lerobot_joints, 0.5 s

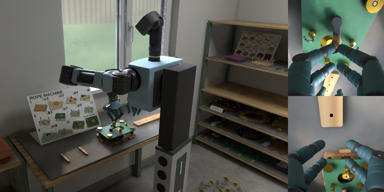R joints 57 57 -85 134 -119 86 90, 309 -160 125, 0 0 -100, -98 21 0, 34, tips 19 -26 131, 19 25 131, -19 25 131, -19 -25 131. L joints 92 23 -115 119 -101 58 100, 320 0 131, -2 -17 -99, 100 4 -3, 2, tips 18 10 130, 19 -8 130, -19 -9 130, -19 9 130. Torso joints 763. Base. Camera -686 1075 820, 56 -76 -34, -79 -61 4
{"right_j1.pos": 57.4, "right_j2.pos": 56.8, "right_j3.pos": -85.4, "right_j4.pos": 134.4, "right_j5.pos": -119.0, "right_j6.pos": 86.2, "right_j7.pos": 90.2, "right_grip.pos": 31, "right_thumb_x.pos": 18.8, "right_thumb_y.pos": -25.7, "right_thumb_z.pos": 131.1, "right_index_x.pos": 18.6, "right_index_y.pos": 24.8, "right_index_z.pos": 131.3, "right_middle_x.pos": -18.6, "right_middle_y.pos": 25.0, "right_middle_z.pos": 131.0, "right_ring_x.pos": -18.6, "right_ring_y.pos": -24.6, "right_ring_z.pos": 130.6, "left_j1.pos": 91.9, "left_j2.pos": 22.8, "left_j3.pos": -115.1, "left_j4.pos": 119.1, "left_j5.pos": -101.2, "left_j6.pos": 58.3, "left_j7.pos": 100.4, "left_grip.pos": 2, "left_thumb_x.pos": 18.4, "left_thumb_y.pos": 9.8, "left_thumb_z.pos": 130.3, "left_index_x.pos": 18.6, "left_index_y.pos": -8.3, "left_index_z.pos": 130.0, "left_middle_x.pos": -18.6, "left_middle_y.pos": -8.9, "left_middle_z.pos": 129.6, "left_ring_x.pos": -18.6, "left_ring_y.pos": 9.1, "left_ring_z.pos": 129.5, "t1.pos": 763.3, "forward.pos": 0.0, "left.pos": 0.0, "turn_left.pos": 0.0}

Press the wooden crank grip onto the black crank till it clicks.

{"right_j1.pos": 57.4, "right_j2.pos": 56.8, "right_j3.pos": -85.4, "right_j4.pos": 134.4, "right_j5.pos": -119.0, "right_j6.pos": 86.2, "right_j7.pos": 90.2, "right_grip.pos": 31, "right_thumb_x.pos": 18.8, "right_thumb_y.pos": -25.5, "right_thumb_z.pos": 131.1, "right_index_x.pos": 18.6, "right_index_y.pos": 24.9, "right_index_z.pos": 131.2, "right_middle_x.pos": -18.6, "right_middle_y.pos": 24.8, "right_middle_z.pos": 131.7, "right_ring_x.pos": -18.6, "right_ring_y.pos": -25.0, "right_ring_z.pos": 130.7, "left_j1.pos": 90.4, "left_j2.pos": 22.2, "left_j3.pos": -116.1, "left_j4.pos": 117.9, "left_j5.pos": -102.8, "left_j6.pos": 57.4, "left_j7.pos": 100.6, "left_grip.pos": 27, "left_thumb_x.pos": 18.4, "left_thumb_y.pos": 23.2, "left_thumb_z.pos": 131.0, "left_index_x.pos": 18.6, "left_index_y.pos": -23.2, "left_index_z.pos": 131.1, "left_middle_x.pos": -18.6, "left_middle_y.pos": -23.4, "left_middle_z.pos": 131.2, "left_ring_x.pos": -18.6, "left_ring_y.pos": 22.8, "left_ring_z.pos": 131.2, "t1.pos": 763.3, "forward.pos": 0.0, "left.pos": 0.0, "turn_left.pos": 0.0}
